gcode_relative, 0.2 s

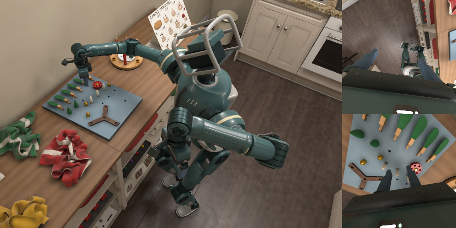R 470 -470 141, 0 0 -100, -14 -99 0, 40. L 333 303 449, 0 0 -100, 0 -100 0, 110. Base. Camera 581 668 1232, -32 -54 -78, -90 43 8

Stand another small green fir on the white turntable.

T1 G91 G1 X37.6 Y24.3 Z-8.1 A0.3 B0.1 C7.1 S40.3
